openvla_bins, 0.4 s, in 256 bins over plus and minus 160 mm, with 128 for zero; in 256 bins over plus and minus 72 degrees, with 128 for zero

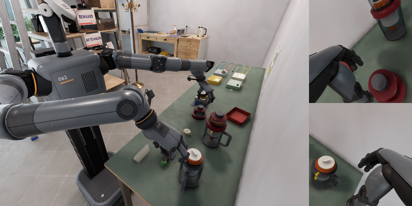R 49 156 465, 8 76 64, 86 28 -43, 76, tips 17 1 124, 28 92 125, 6 93 124, -13 40 67. L 355 -25 1007, 2 83 56, -69 -40 61, 67, tips 17 -5 124, 27 -89 125, 6 -89 125, -13 -41 67. Camera 686, 0 -83 -56

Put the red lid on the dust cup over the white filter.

128 128 128 128 128 128 203 128 128 128 128 128 128 128 128 128 128 128 128 117 154 138 128 127 129 152 128 125 128 127 135 128 128 134 128 128 128 128
